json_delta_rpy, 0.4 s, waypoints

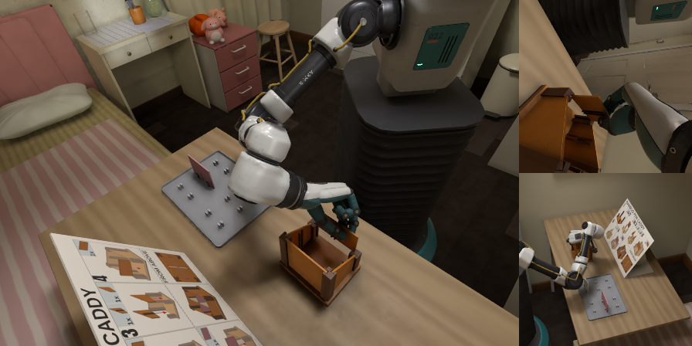R 465 -262 111, 44 46 -77, -68 73 5, 1, tips 14 36 124, 24 52 125, 6 53 126, -10 41 61, -21 39 56. Base. Camera 779 -364 601, -70 -10 -71, -3 99 -11

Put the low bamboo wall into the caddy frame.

{"arm": {"position": {"x": 0.3, "y": -0.3, "z": -6.3}, "grip": 0.00, "thumb": {"thumb_x": 0.5, "thumb_y": 3.3, "thumb_z": -0.8}, "index": {"index_x": 0.2, "index_y": -2.0, "index_z": -0.3}, "middle": {"middle_x": 0.7, "middle_y": -2.1, "middle_z": -1.4}, "ring": {"ring_x": -0.1, "ring_y": 0.2, "ring_z": -0.3}, "little": {"little_x": 0.4, "little_y": 0.0, "little_z": 0.0}}, "base": {"forward": 0.1, "left": -0.2, "turn_left": 0.0}}
